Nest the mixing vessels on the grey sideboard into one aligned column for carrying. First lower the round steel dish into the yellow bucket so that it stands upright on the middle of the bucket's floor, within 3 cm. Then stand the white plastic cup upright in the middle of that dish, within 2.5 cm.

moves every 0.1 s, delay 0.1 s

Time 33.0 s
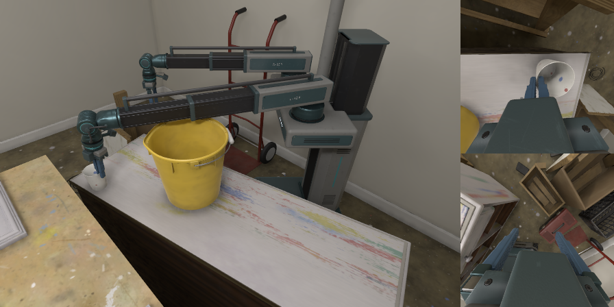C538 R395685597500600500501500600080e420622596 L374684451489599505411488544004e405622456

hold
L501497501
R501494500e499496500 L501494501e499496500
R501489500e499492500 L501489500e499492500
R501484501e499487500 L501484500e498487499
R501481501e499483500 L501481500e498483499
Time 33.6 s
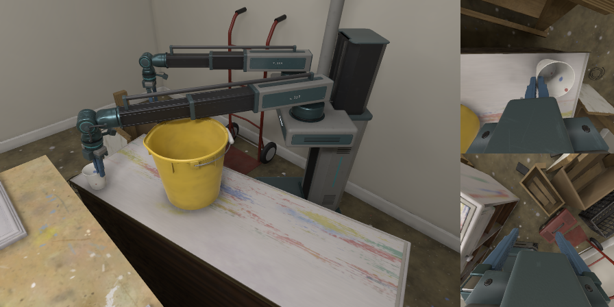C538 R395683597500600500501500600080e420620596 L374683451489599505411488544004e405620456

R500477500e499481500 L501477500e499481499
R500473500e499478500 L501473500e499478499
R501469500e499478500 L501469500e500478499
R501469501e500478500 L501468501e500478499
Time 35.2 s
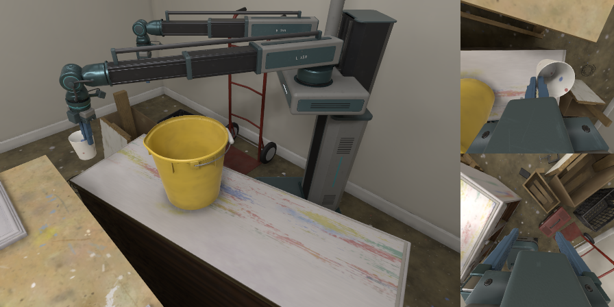C538 R395645597500600500501500600080e420582596 L374644451488599506411487544004e406582456

R501470500e499478500 L501470501e498478500
R501469500e499478500 L501469501e499478500
R501469500e499478500 L501469500e499478499
R501469501e499478500 L501469500e499478499
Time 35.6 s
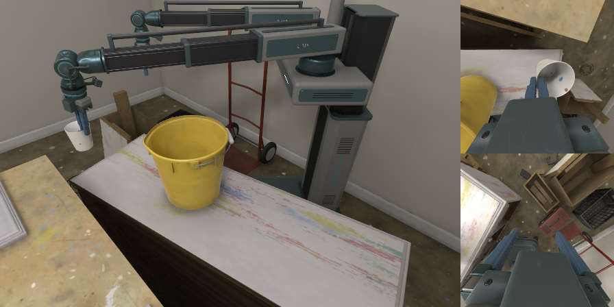C538 R395635597500600500501500600080e420572596 L374634451488599506411487544004e405572456

R501469501e499478500 L501469500e499478499
R501470501e499478500 L501470501e498478500
R501469500e499478500 L501469501e498478500
R501470500e499478500 L501470501e498478500
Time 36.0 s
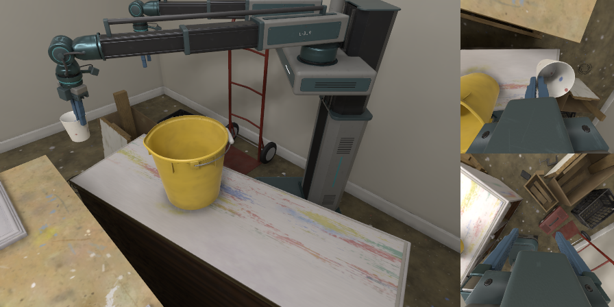C538 R395625597500600500501500600080e420562596 L374624451488599506411487544004e405562456

R501473500e499478500 L501473500e497478500
R501478500e499480500 L501478500e497480500
R501485501e499487500 L501485500e497487500
R501492501e499494500 L501492500e498494500
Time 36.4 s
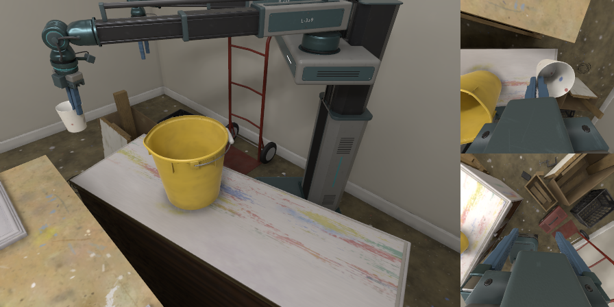C538 R395615597500600500501500600080e420552596 L374615451489599505411488544004e405552456

hold
hold
R501498500 L510498500500506500500
L521497499500513500500
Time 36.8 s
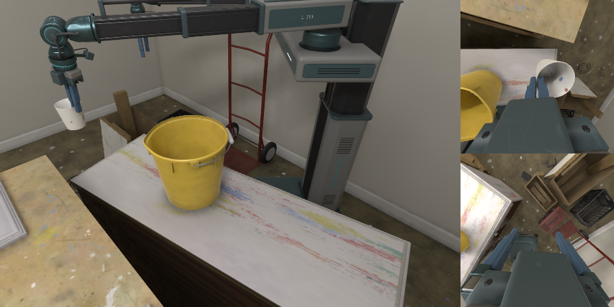C538 R395614597500600500501500600080e420550596 L374613450489599505411488544004e405550456

L532497498500520500500
L540497498500526500500
L544497498500529500500
L545497497500529500500
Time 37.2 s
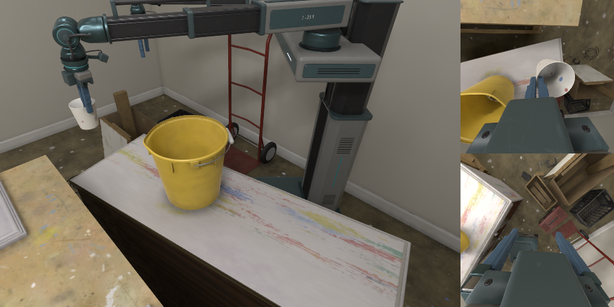C538 R395614597500600500501500600080e420551596 L386613450491599508427488567004e416551454

L545497496500529500500
L544498497500529500500
L544498497500529499500
L544498497500529499500
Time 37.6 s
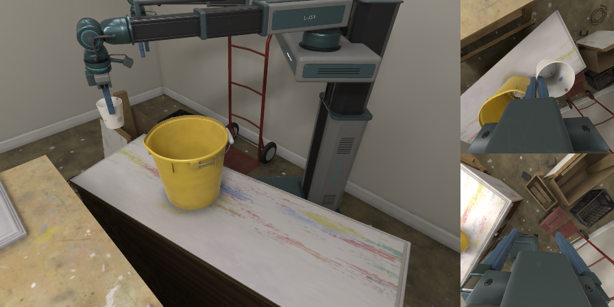C538 R395613597500600500501500600080e420551596 L405613448495599512462487592004e432551451

L544498496500529500500
L545498496500529500500
L545498496499529500500
L545498496499529500500
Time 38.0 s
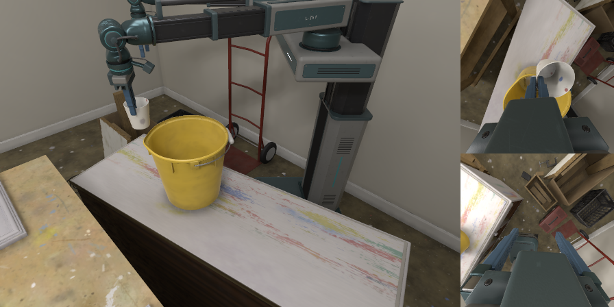C538 R395613597500600500501500600080e420550596 L424613446501599513505487599004e446550450

L544498496500529500500
L543498496500529500500
L542498496500527500500
L538498497500524500500
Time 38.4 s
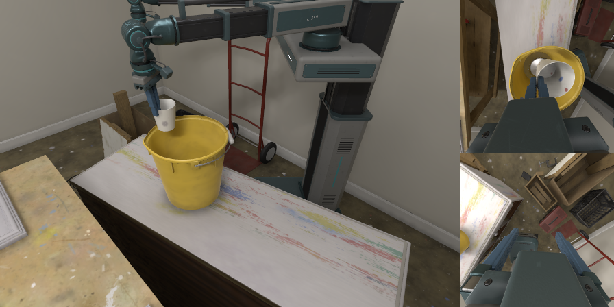C538 R395613597500600500501500600080e420550596 L442613445506599511546487588004e462550450

L530498498500519500500
L521498498499514500500
L513498499499509500500
L507498500500504499500
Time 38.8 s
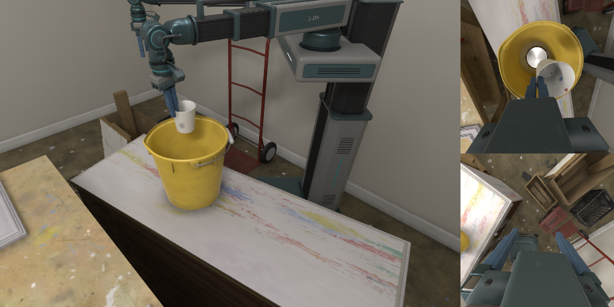C538 R395613597500600500501500600080e420550596 L455613443508599509569488571004e472550451

hold
L501499500500500500500
hold
hold
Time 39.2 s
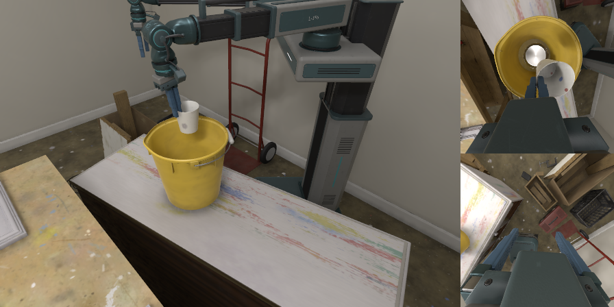C538 R395613597500600500501500600080e420550596 L457613443509599508572487568004e473550451

hold
R501501501 L501501501
R501505501e499507500 L501505501e500507500
R501510500e499511500 L501510501e500511500
R501514500e500515500 L501514500e500515500
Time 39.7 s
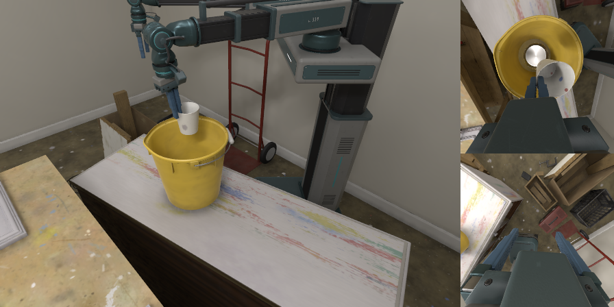C538 R395615597500600500501500600080e420552596 L457615443509599509572487568004e473552451

R501518500e500519500 L501518500e500519500
R501522501e500521500 L501522500e501521500
R501526501e500522500 L501526501e501522501
R501527501e500522500 L501527501e501522501
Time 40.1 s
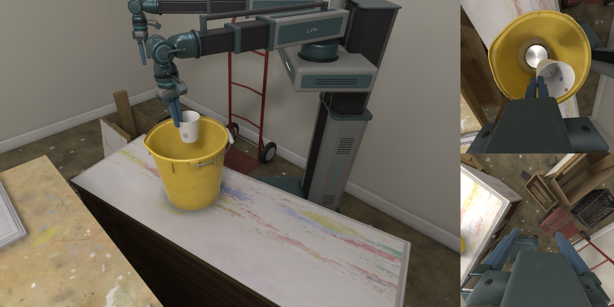C538 R395624597500600500501500600080e420560596 L457623443509599508572488568004e473560451

R501527500e500522500 L501527501e501522501
R501527500e500522500 L501527500e500522500
R501527500e500522500 L501527500e500522500
R501526500e500522500 L501526500e500522500
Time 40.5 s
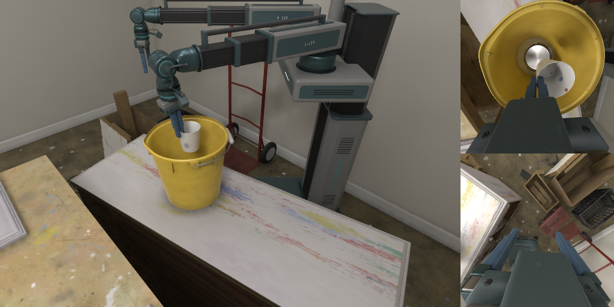C538 R395634597500600500501500600080e420570596 L457633443509599508572488568004e474570451

R501526501e500522500 L501526501e500522500
R501528501e500522500 L501528501e501522501
R501528501e500522500 L501528501e501522501
R501528500e500522500 L501528500e500522500
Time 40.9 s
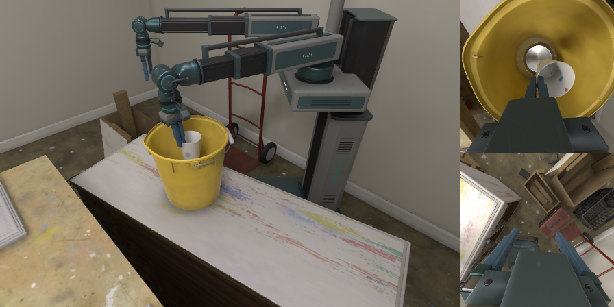C538 R395644597500600500501500600080e420580596 L457643443509599508572488568004e474580451

R501528500e500522500 L501528500e500522500
R501527500e500522500 L501527500e500522500
R501527500e500522500 L501527501e500522500
R501526500e500522500 L501526501e500522500
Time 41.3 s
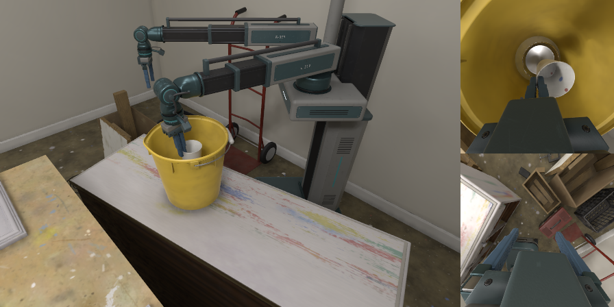C538 R395654597500600500501500600080e420590596 L457653443509599508572488568004e474590451

R501527501e500522500 L501527500e500522500
R501527501e500522500 L501527500e500522500
R501526501e500522500 L501526500e500522500
R501527500e499522500 L501526501e500522500
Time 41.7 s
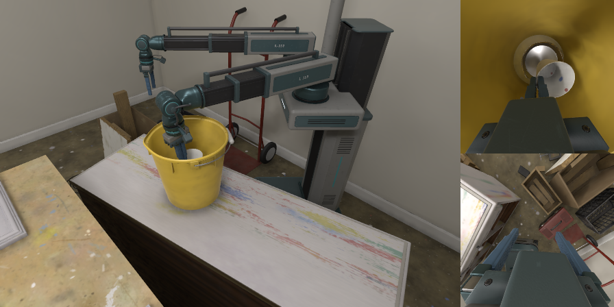C538 R395664597500600500501500600080e420600596 L457663443509599508572488568004e474600451

R501527500e499522500 L501526501e500522500
R501527500e499522500 L501526500e500522500
R500525500e499522500 L501525500e500522500
R500521500e499522500 L501521500e499522499
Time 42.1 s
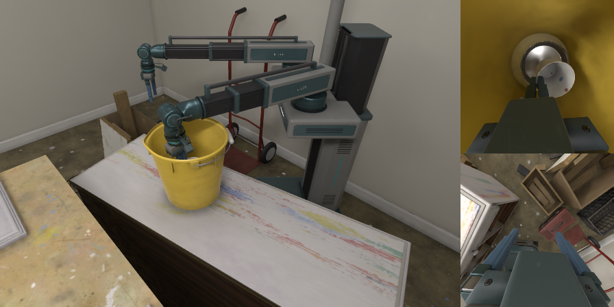C538 R395674597500600500501500600080e420610596 L457673443509599508572488568004e474610451

R501515501e500517500 L501515501e499517499
R501508501e500510500 L501508500e499510500
hold
hold
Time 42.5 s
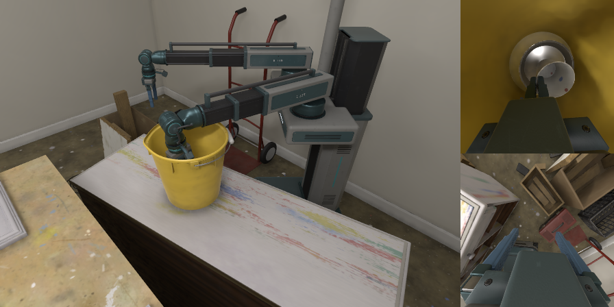C538 R395680597500600500501500600080e420617596 L457680443509599509572487568004e473617451

R501498500
hold
hold
L500498501500500500522
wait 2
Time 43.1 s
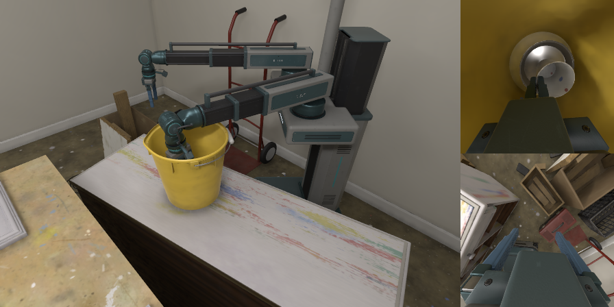C538 R395680597500600500501500600080e420617596 L457680443509599509572487568004e473617451

hold
hold
hold
hold
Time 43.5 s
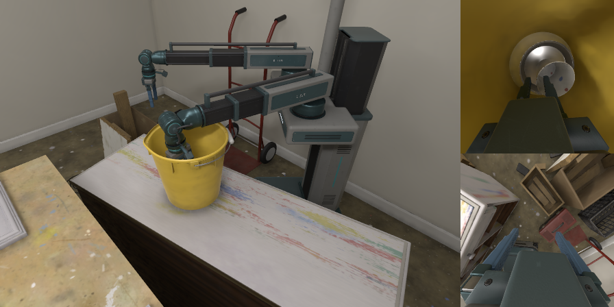C538 R395680597500600500501500600080e420617596 L457680443509599509572487568026e473617451

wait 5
R501496500 L501496500
R501491500e500493500 L501492500e501493500
R501486500e500487500 L501486500e501487500
R501480501e500482500 L501480501e500482500
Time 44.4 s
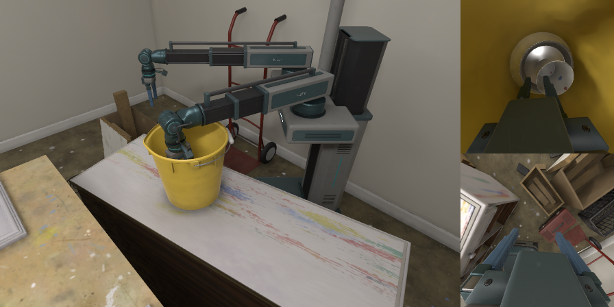C538 R395678597500600500501500600080e420616596 L457678443509599509572487568026e473616451

R501475501e500479500 L501476501e500479500
R501472501e500478500 L501472501e499478499
R501469500e499478500 L501470500e499478498
R500469500e499478500 L501470500e499478498
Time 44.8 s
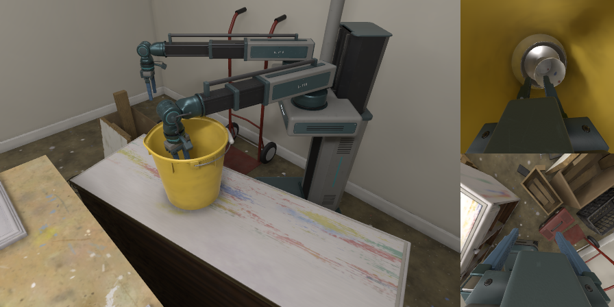C538 R395669597500600500501500600080e420607596 L457668443510599509572487568026e473607451

R500470500e499478500 L501471500e500478499
R501469500e500478500 L501470500e500478500
R501470500e500478500 L501470500e500478500
R501470500e500478500 L501470501e500478500
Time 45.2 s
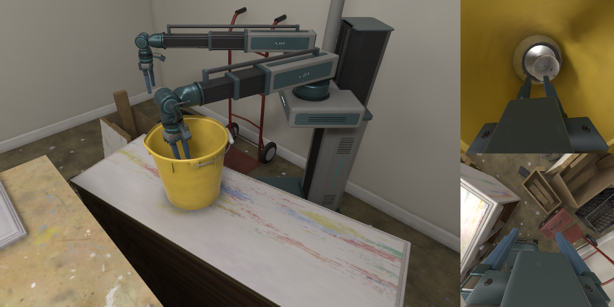C538 R395659597500600500501500600080e420597596 L457658443510599509572487568026e473597450

R501469501e500478500 L501469501e500478500
R501469501e500478500 L500470501e499478500
R501470501e500478500 L500470500e500478500
R501469500e500478500 L501470500e500478500
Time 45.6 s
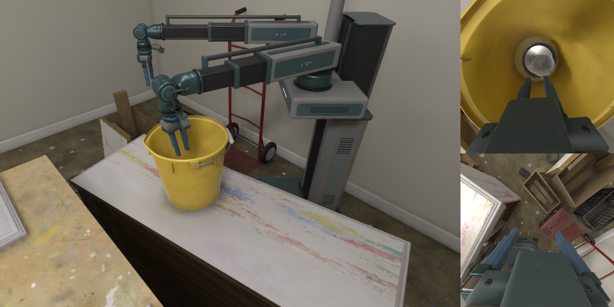C538 R395649597500600500501500600080e420587596 L457648443510599509572486568026e473587450

R501469500e500478500 L501470500e500478500
R501470500e500478500 L501470501e500478500
R501470501e500478500 L501470501e500478500
R501470501e500478500 L501471500e500478500
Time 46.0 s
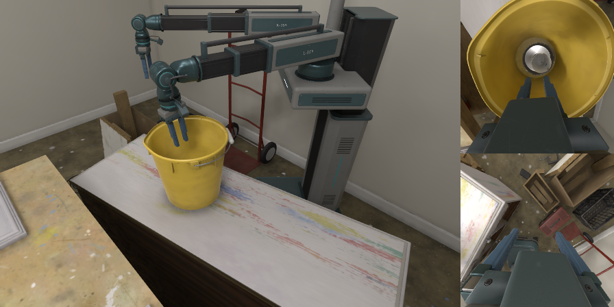C538 R395639597500600500501500600080e420577596 L457638443510599509572487568026e473577450

R501471501e500478500 L501471500e500478500
R501474500e500478500 L501474500e501478501
R501479500e500481500 L501479501e502481501
R501487500e500488500 L501487501e501488501
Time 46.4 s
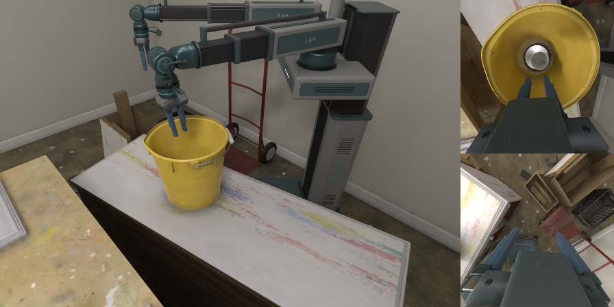C538 R395629597500600500501500600080e420567596 L457628443509599509572487568026e473567451

hold
hold
hold
hold
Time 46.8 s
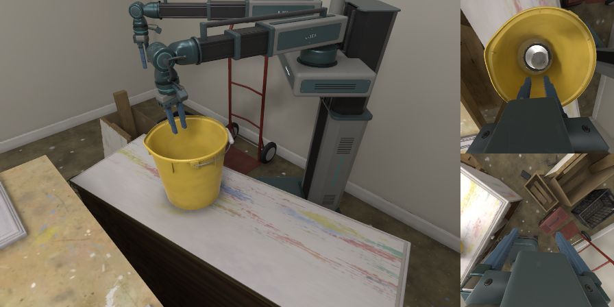C538 R395627597500600500501500600080e420564596 L457627443509599509572487568026e473564451

hold
hold
hold
hold
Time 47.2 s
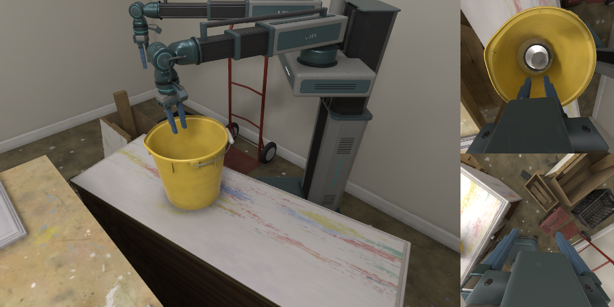C538 R395627597500600500501500600080e420564596 L457627443509599509572487568026e473564451

hold
hold
hold
hold
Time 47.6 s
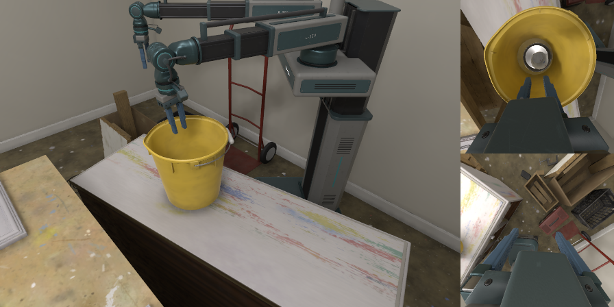C538 R395627597500600500501500600080e420564596 L457627443509599509572487568026e473564451

done
